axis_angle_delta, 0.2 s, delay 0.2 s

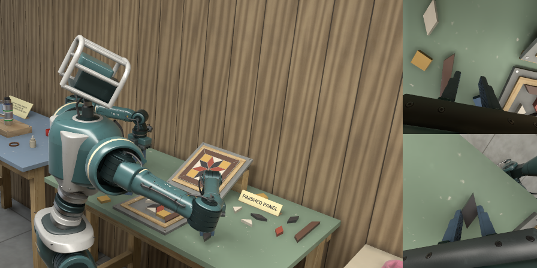R 390 -245 44, 0 0 -100, -93 37 0, 29. L 378 340 97, 0 0 -100, 35 -94 0, 36. Base. Camera -456 -1486 923, 51 80 -32, 86 -51 8

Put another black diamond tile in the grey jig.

right position: -1.2 9.0 2.3; rotation: 0.00 -0.01 1.00 15.3; gripper: 2.6
left position: 0.0 0.0 0.0
base: 0.0 0.0 0.0
